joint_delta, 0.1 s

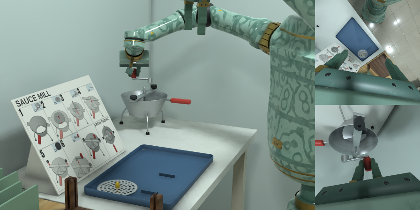R joints 123 58 -138 80 -146 110 -97, 471 -608 237, -12 -69 -71, 99 -17 -1, 20. L joints 138 1 -100 68 -89 122 -155, 410 -35 472, 0 0 -100, 0 100 0, 110. Torso joints 385. Base. Camera 841 1307 612, -23 -94 -25, -97 23 1

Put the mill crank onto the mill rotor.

R478484473469445460507480 B500500500
